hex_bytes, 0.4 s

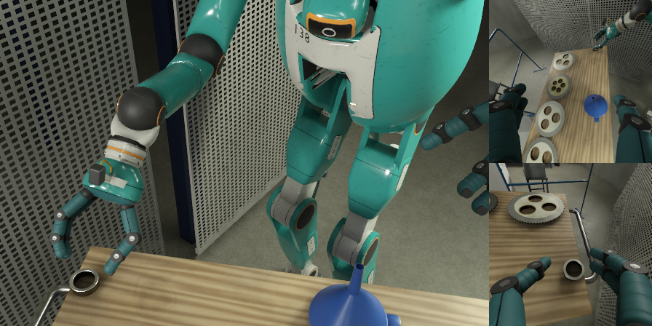R -233 627 500, -31 61 -72, -95 -15 28, 58, tips 0 -38 145, 12 37 147, -12 37 147. L 215 363 410, -74 64 -21, 4 35 94, 126, tips 0 75 145, 12 -74 147, -12 -74 147. Camera 1474, 0 66 75, 100 0 0

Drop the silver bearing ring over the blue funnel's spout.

6EC82294F80080080088C800800800800800800800800800800800800800800800000800800800800800800800800800
